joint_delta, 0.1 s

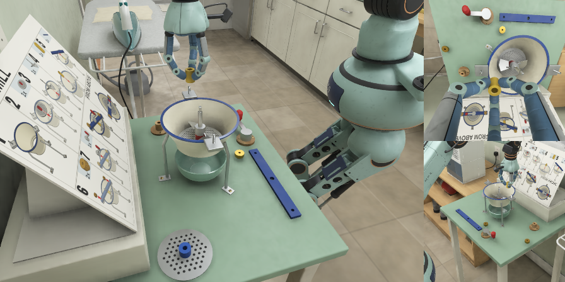R joints -30 36 73 1 64 -55, 498 310 987, -4 7 -100, 10 99 7, 16, tips 0 -16 146, 15 8 145, -13 7 146. Torso joints 266. Camera 392 900 1263, 7 -78 -62, -99 -10 2

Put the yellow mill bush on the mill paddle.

R455508485493507557485t500515493i483489489m518490489
